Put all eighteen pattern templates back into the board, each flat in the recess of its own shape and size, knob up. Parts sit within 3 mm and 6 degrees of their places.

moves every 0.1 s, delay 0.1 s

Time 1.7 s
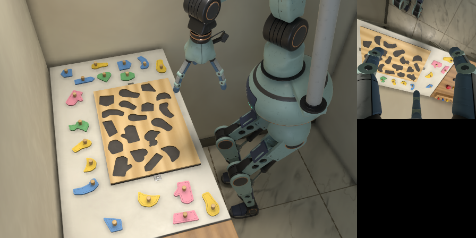C548 R519701472499600500509500400142t500418647i571541647m429541647e579612530

hold
B505500504
B517501514
B533503527
B546505537
B553505542
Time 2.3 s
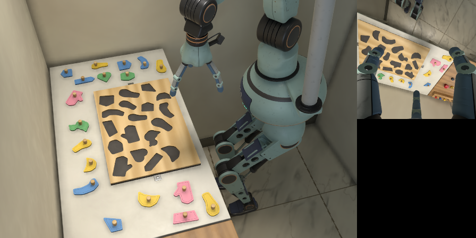C548 R514701467499600500514500401142t500418647i571541647m429541647e572612529

B552505542
B544504536
B531503526
B514502512
hold
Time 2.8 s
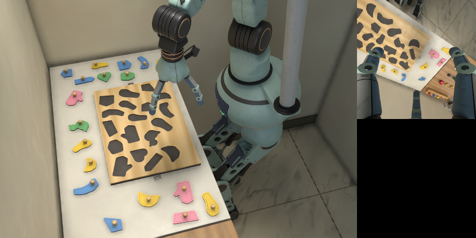C548 R499702452500600500527500404142t500418647i571541647m429541647e549612520

hold
hold
hold
hold
hold
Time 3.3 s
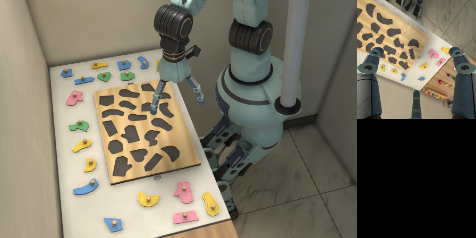C548 R501701452499600500527500404142t500418647i571541647m429541647e549612520

hold
R501505497t500509500i492495500m508495500
R501514492t500512500i490494500m510494500
R503529483500499500500t500511500i491495500m509495500
R506543475500498500500t500508499i491495499m509495499
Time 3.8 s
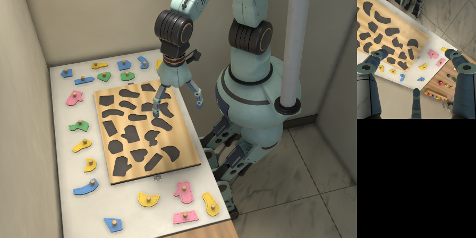C548 R501704451499600500527500404131t500426647i564536647m436536647e548612519

R507552469500498500500t500506500i491495500m509495500
R507554468500498500500t500505500i491495500m509495500
R508556467500497500500t500506500i490494500m510494500
R508558467t500507500i490494500m510494500
R507560467499498500500t500508500i490494500m510494500
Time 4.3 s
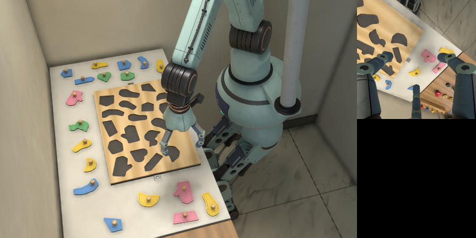C548 R505731435500600501531501405103t500437647i550529647m450529647e538620499

R507564467499498500500t500508500i490494500m510494500
R506556473499498500500t500508500i490494500m510494500
R505544480t500508500i489494500m511494500
R503527488t500509500i489494500m511494500
R501514496t500512500i489494500m511494500
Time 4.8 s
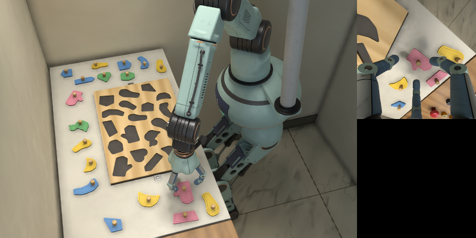C548 R508761419500600501534501406071t500450647i535520647m465520647e530636476

Rt500512500i489494500m511494500
Rt500512500i495497500m505497500
R499500500t500512500i495497500m505497500
Rt500512500
R500501500t500506498i490494496m510494496
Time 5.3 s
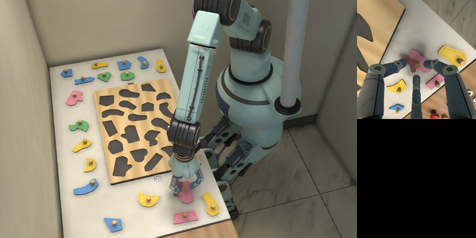C548 R509765418500600500534500406039t500468647i522513647m478513647e530638474

R501505499t500506500i495497500m505497500
R501511499t500504500i496498500m504498500
R500514499i498499501m502499501
R500512499t500505500i496498500m504498500
R500507500i496498500m504498500
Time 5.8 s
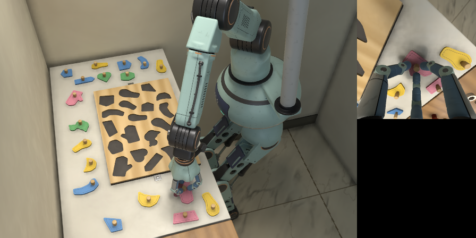C548 R509769418500600500534500406021t500479646i515508646m485508646e529641472

R500503500t500505500i496498500m504498500
Rt500505500i496498500m504498500
Rt500505500i496497500m504497500
Rt500501500i499499500m501499500
Rt500504497i494496496m506497496
Rt500508496i489494493m511494493
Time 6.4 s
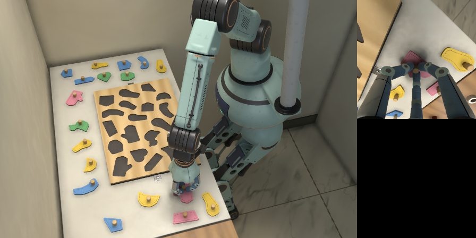C548 R509771418500600500534500406011t500485647i511506647m489506647e528642471

Rt500511494i486492491m513492491
R500499500t500510495i487493492
R500497500
R500489500m512493493
R500481500
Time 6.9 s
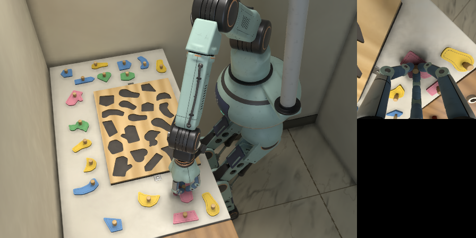C548 R509770418500600500534500406008t500485646i509506646m491505646e528641471

R497476502500506500500
R492475503500515500500
R485481506500528500500
R479489508500539500500
R476496509501544500500
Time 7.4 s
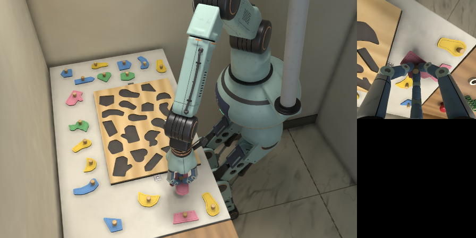C548 R505759419500600500512500401008t500486646i509506646m491506646e529636477

R475499509501546500500
R474500510500548500500
R475500510500546501500
R475500510501547501500
R475500509500548501500
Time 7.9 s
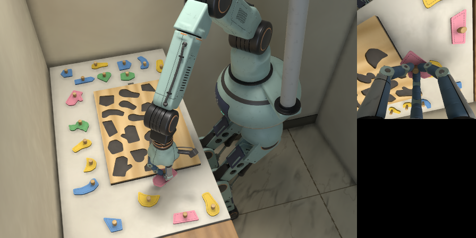C548 R493758424500600500439500421008t500486646i509506646m491506646e524637480

R475500509500548501500
R476500510500546500500
R474500510500547500500
R475500510500547500500
R475500509500548501500
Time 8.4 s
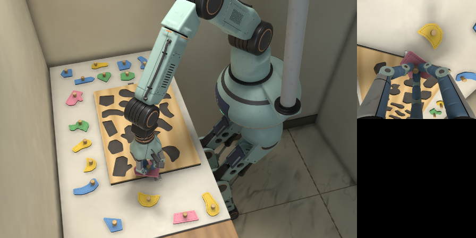C548 R478758430500600500400500505008t500486646i509506646m491506646e518639483

R475500509501548501500
R474500510501547500500
R475501510500547500500
R476502510500546501500
R477505509500543501500
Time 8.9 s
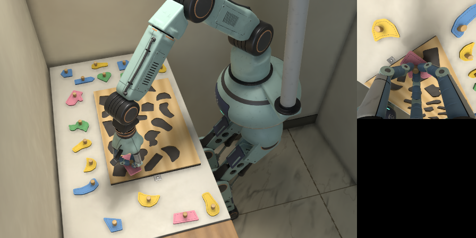C548 R464758435500600500441500581008t500486646i509506646m491506646e512642485

R482511506500534501500
R488516504500523500500
R495515502500511500500
R499511501
R500506500
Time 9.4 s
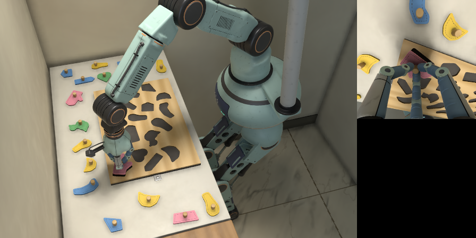C548 R456764438500600500491500600008t500486646i509506646m491506646e507648485

hold
hold
hold
R499503502
R498506504
R498508504
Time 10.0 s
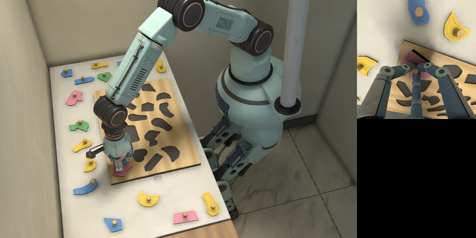C548 R456766438500600500491500600008t500486646i509506646m491506646e506649485

R499507502
R500505500
R500503500
R500502500
R500501500
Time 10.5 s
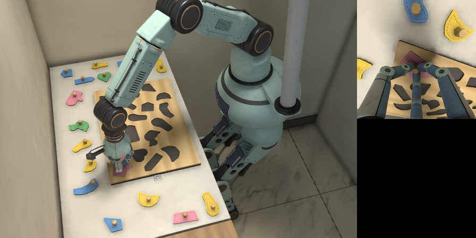C548 R455769439500600500491500600008t500486646i509506646m491506646e505650484

Ri488492492
hold
Rt500507497i491494495m509494495
Rt500503499i497498499m503498499
R500500500t500499500i501501500m499501500
Rt500497500i503502500m497502500
R500499500t500495500i504502500m496502500
R500494500t500491500i510506500m490505500
R499488500t500495500i508504500m492504500
R498482498500499500500m495503500
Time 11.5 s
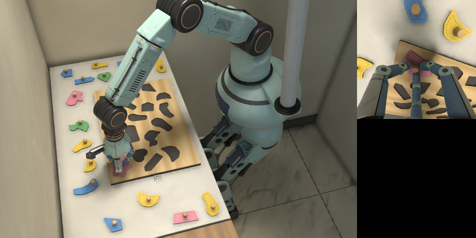C548 R455767439500600500491500600024t500477646i516510646m483509646e505650485

R494478496500498500500
R484483489500496500500
R473492481500494500500
R466500475500493500500
R464504474500492500500
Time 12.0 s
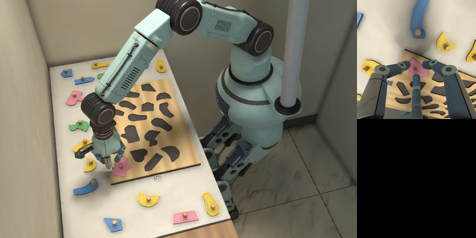C548 R447760433500600500484500599030t500477646i520511646m480511646e504651484

R468509478500493500500
R475512482500495500500
R486511490499497501500
R495508496
R499504499
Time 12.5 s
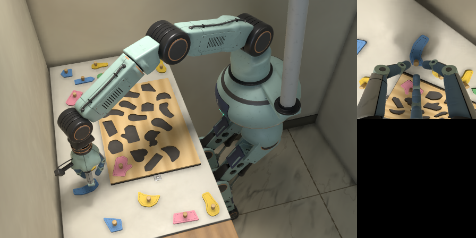C548 R434764424500600500475500597030t500477646i520511646m480511646e497671477

R500502499500500500500
hold
hold
R500506501t500504500i496498500m504498500
R500512501
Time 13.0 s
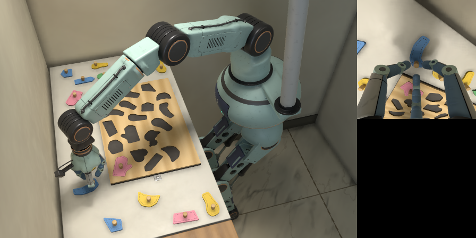C548 R434765424500600500474500597030t500477646i520511646m480511646e496672477

R500514500t500504500m504498500
R500511500t500504500i496498500m504498500
R500507500t500504500i496498500m504498500
R500503500t500504500i496498500m504498500
Rt500504500i496498500m504498500
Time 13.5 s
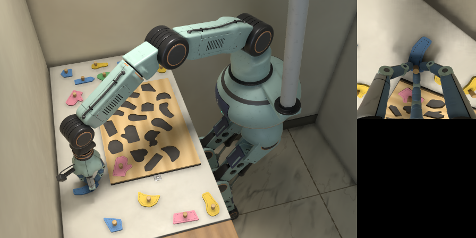C548 R434771424500600500474500597017t500483646i515508646m486508646e496675476

Rt500504500i496498500m504497500
R500498500t500502500i496498500m504497500
R500496500t500503498i496497497m505497497
R500489500t500507496i491494494m510495494
R500481501500499500500t500511494i487492491m513493491
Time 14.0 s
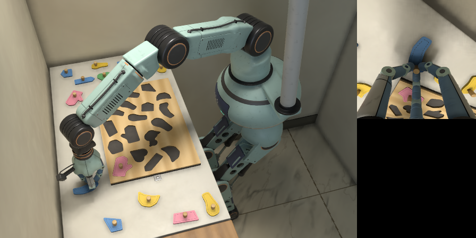C548 R434770424500600500474500597011t500486647i512507647m489506647e496675476

R501476508500493500500t500510495i487493492
R501475516500484500500
R500481528500472500500
R500488539500461500500
R500494545500456500500
